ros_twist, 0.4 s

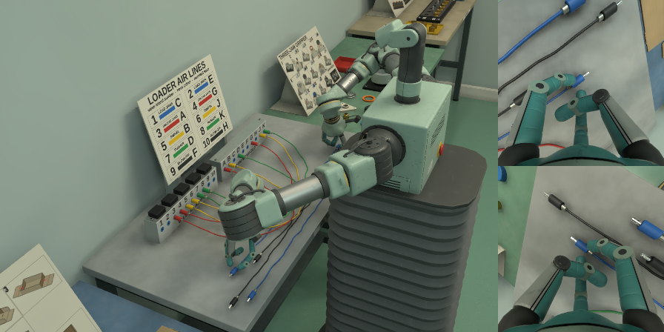R 366 -397 32, -1 -42 -91, 2 91 -42, 29, tips 0 28 103, 17 10 146, -16 9 147. L 381 375 32, 1 42 -91, 2 91 42, 28, tips 0 -28 102, 16 -9 146, -17 -9 147. Base. Camera -312 1406 1160, 43 -72 -54, -87 -49 -5

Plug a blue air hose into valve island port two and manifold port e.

right_twist: {linear: {x: 0.002, y: -0.002, z: -0.013}, angular: {x: 0.00, y: 0.00, z: 0.00}}
right_gripper: {position: 0.029}
right_thumb: {thumb_x: 0.000, thumb_y: 0.000, thumb_z: 0.000}
right_index: {index_x: 0.000, index_y: 0.000, index_z: 0.000}
right_middle: {middle_x: 0.000, middle_y: 0.000, middle_z: 0.000}
left_twist: {linear: {x: 0.001, y: 0.002, z: -0.013}, angular: {x: 0.00, y: 0.00, z: 0.00}}
left_gripper: {position: 0.028}
left_thumb: {thumb_x: 0.000, thumb_y: 0.000, thumb_z: 0.000}
left_index: {index_x: 0.000, index_y: 0.000, index_z: 0.000}
left_middle: {middle_x: 0.000, middle_y: 0.000, middle_z: 0.000}
cmd_vel: {linear: {x: 0.000, y: 0.000}, angular: {z: 0.000}}
